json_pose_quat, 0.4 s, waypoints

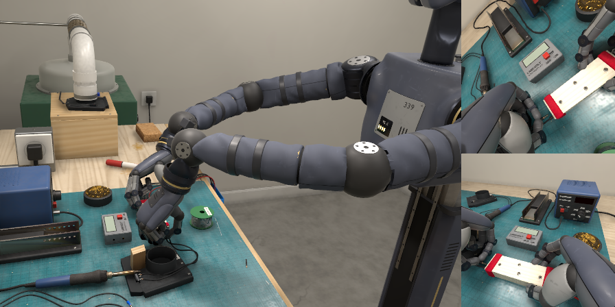R 690 -98 22, 0 59 -81, 100 1 1, 30, tips 15 24 124, 23 69 125, 6 69 125, -10 43 56, -22 42 51. L 682 26 9, -32 0 -95, -95 3 32, 0, tips 17 -38 107, 19 -52 109, 7 -45 63, -10 -42 57, -22 -41 51. Camera 860 745 533, -36 -85 -39, -93 35 9
{"right": {"position": [0.690, -0.098, 0.022], "rotation": [0.219, -0.667, -0.678, -0.219], "gripper": 0.030, "thumb": [0.015, 0.024, 0.124], "index": [0.023, 0.069, 0.125], "middle": [0.006, 0.069, 0.125], "ring": [-0.010, 0.043, 0.056], "little": [-0.022, 0.042, 0.051]}, "left": {"position": [0.682, 0.026, 0.009], "rotation": [0.116, 0.687, -0.709, -0.111], "gripper": 0.000, "thumb": [0.017, -0.038, 0.107], "index": [0.019, -0.052, 0.109], "middle": [0.007, -0.045, 0.063], "ring": [-0.010, -0.042, 0.057], "little": [-0.022, -0.041, 0.051]}}

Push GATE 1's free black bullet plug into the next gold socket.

{"right": {"position": [0.690, -0.098, 0.017], "rotation": [0.219, -0.668, -0.677, -0.216], "gripper": 0.015, "thumb": [0.018, 0.057, 0.111], "index": [0.021, 0.051, 0.120], "middle": [0.006, 0.053, 0.118], "ring": [-0.011, 0.043, 0.056]}, "left": {"position": [0.683, 0.026, 0.007], "rotation": [0.116, 0.688, -0.707, -0.110], "thumb": [0.020, -0.058, 0.094], "index": [0.023, -0.035, 0.095], "middle": [0.007, -0.045, 0.064], "ring": [-0.010, -0.043, 0.057], "little": [-0.021, -0.041, 0.051]}}
